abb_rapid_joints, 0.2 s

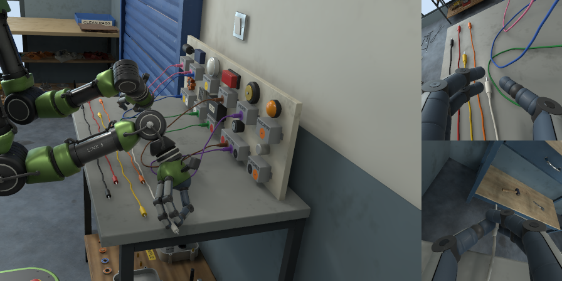R joints 6 2 112 -27 -83 126, 482 -432 37, -16 -82 -56, -83 -19 52, 0, tips 0 -4 142, 12 1 144, -12 14 148. L joints -29 10 109 -44 -98 152, 498 184 86, -6 82 -57, 89 -21 -40, 19, tips 0 19 145, 12 -17 146, -12 -18 146. Torso joints 547. Base. Camera 229 -1190 580, 35 85 -39, 93 -34 9
T_ROB_R: MoveAbsJ [6.4,1.9,111.9,-27.0,-82.9,126.3], vmax, fine, tool0;
T_ROB_R: g_MoveTo 0.0;
T_ROB_R: Set_thumb [0.0,-3.5,141.9];
T_ROB_R: Set_index [11.5,0.8,143.9];
T_ROB_R: Set_middle [-11.5,13.9,147.6];
T_ROB_L: MoveAbsJ [-29.2,10.0,109.4,-44.0,-98.3,151.7], vmax, fine, tool0;
T_ROB_L: g_MoveTo 19.1;
T_ROB_L: Set_thumb [0.0,18.8,145.2];
T_ROB_L: Set_index [11.5,-17.3,146.2];
T_ROB_L: Set_middle [-11.5,-17.6,146.2];
Set_torso [547.0];
Set_base [0.0,0.0,0.0];

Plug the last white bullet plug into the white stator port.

T_ROB_R: MoveAbsJ [14.0,3.1,110.6,-23.1,-79.7,119.9], vmax, fine, tool0;
T_ROB_R: Set_thumb [0.0,7.0,137.0];
T_ROB_R: Set_index [11.5,-4.6,140.9];
T_ROB_R: Set_middle [-11.5,-2.5,141.0];
T_ROB_L: MoveAbsJ [-35.1,13.0,102.3,-45.6,-99.2,158.5], vmax, fine, tool0;
T_ROB_L: g_MoveTo 19.3;
T_ROB_L: Set_thumb [0.0,18.5,145.7];
T_ROB_L: Set_index [11.5,-17.4,146.2];
T_ROB_L: Set_middle [-11.5,-17.4,146.3];
